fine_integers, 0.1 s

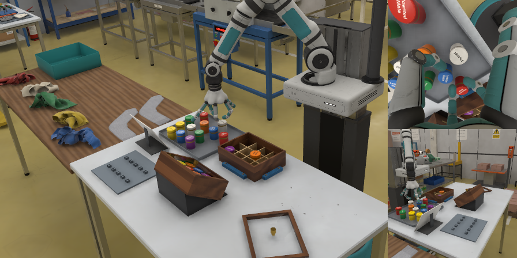R 362 -334 89, 0 1 -100, 23 97 1, 46, tips 0 -31 133, 113 -36 129, 18 25 133, -18 25 133, -112 -36 130. Base. Camera 1601 1039 1044, -55 -69 -48, -74 66 -10
36152,-33375,8941,-3653,-31170,-91,4568,0,-3104,13314,11256,-3632,12943,1836,2479,13279,-1784,2490,13265,-11181,-3637,13016,0,0,0

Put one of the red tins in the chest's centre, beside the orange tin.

34646,-38622,8813,-4074,-31134,54,4592,0,-3096,13319,11340,-3648,12876,1786,2423,13271,-1763,2439,13257,-11337,-3729,12869,-5,8,0
